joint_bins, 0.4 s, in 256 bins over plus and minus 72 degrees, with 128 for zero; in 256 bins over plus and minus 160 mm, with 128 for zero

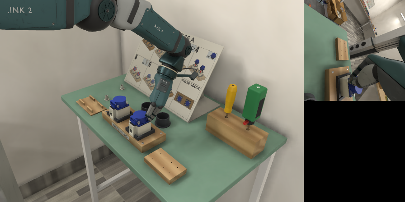R joints 68 91 34 94 146, 264 -488 96, 27 24 -93, -75 66 -5, 0, tips 15 41 124, 16 53 126, 6 44 73. Torso joints 838. Base. Camera -371 -174 608, 75 -38 -54, -44 -90 1

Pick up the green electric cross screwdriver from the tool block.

130 126 129 129 127 13 128 119 129 127 137 129 128 128 129 128 128 128 128
